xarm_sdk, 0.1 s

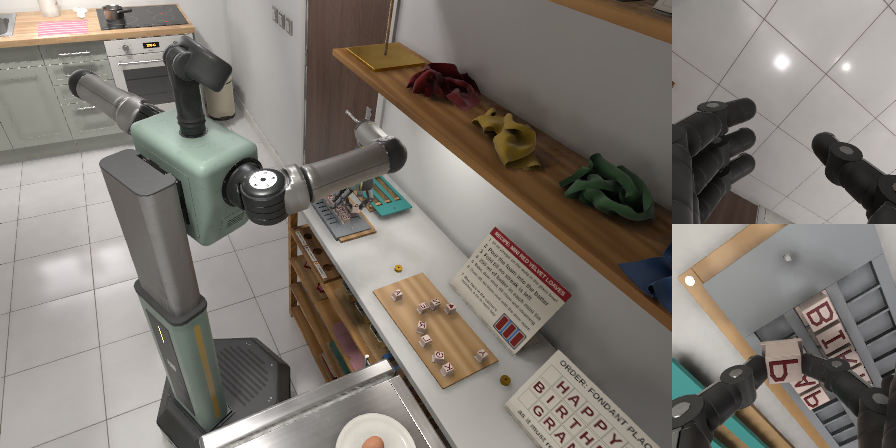R 579 -154 106, -4 5 -100, -63 78 6, 18, tips 0 -19 144, 23 87 142, 0 17 146, -23 80 145. L 250 700 -5, -1 0 -100, -19 98 0, 40, tips 0 29 145, 23 -28 147, 0 -28 147, -23 -28 147. Base. Camera -474 -857 1104, 60 45 -66, 64 -76 6
right.set_servo_cartesian([579.4, -153.9, 106.5, 176.4, -0.4, -141.1])
right.set_gripper_position(123)
right.move_thumb(0.0, -18.8, 144.4)
right.move_index(23.0, 86.7, 141.5)
right.move_middle(0.0, 17.1, 146.1)
right.move_ring(-23.0, 80.0, 144.6)
left.set_servo_cartesian([250.3, 699.7, -5.4, 179.7, -0.5, -169.1])
left.set_gripper_position(269)
left.move_thumb(0.0, 29.5, 144.8)
left.move_index(23.0, -28.1, 146.6)
left.move_middle(0.0, -28.1, 146.6)
left.move_ring(-23.0, -28.1, 146.6)
base.move(0.0, 0.0, 0.0)

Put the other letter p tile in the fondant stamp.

right.set_servo_cartesian([602.9, -103.1, 105.6, 176.4, -0.4, -125.1])
right.set_gripper_position(22)
right.move_thumb(0.0, -6.7, 139.5)
right.move_index(23.0, 88.5, 140.3)
right.move_middle(0.0, -2.9, 138.1)
right.move_ring(-23.0, 79.6, 144.8)
left.set_servo_cartesian([250.4, 699.5, -5.2, 179.8, -0.5, -169.1])
left.move_thumb(0.0, 29.3, 145.3)
left.move_index(23.0, -27.4, 147.0)
left.move_middle(0.0, -27.4, 147.0)
left.move_ring(-23.0, -27.4, 147.0)
